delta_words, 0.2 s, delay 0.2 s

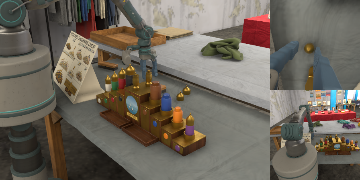R 40 588 1618, 0 100 0, -91 0 -42, 49. Base. Camera 1340, -1 38 92, 100 3 0

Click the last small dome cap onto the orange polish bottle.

R right 2 down 15 away 1 tipaway 0
